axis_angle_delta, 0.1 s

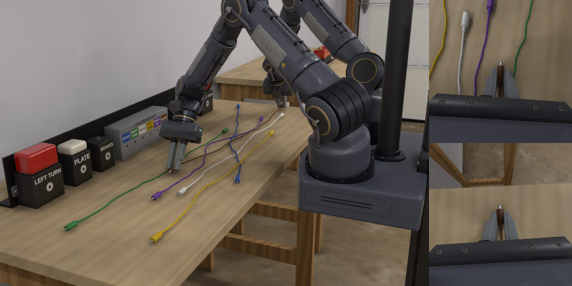R 442 -577 26, 2 -54 -84, -100 -4 0, 12. L 508 158 26, -3 55 -84, 100 4 0, 12. Base. Camera -153 1259 530, 41 -85 -33, -90 -43 -2

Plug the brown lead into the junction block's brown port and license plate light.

right position: 2.0 1.6 2.8; rotation: 0.01 0.00 1.00 7.5; gripper: 0.0
left position: 1.3 0.6 2.5; rotation: 0.00 0.00 -1.00 7.0; gripper: 0.0
base: 0.0 0.0 0.0
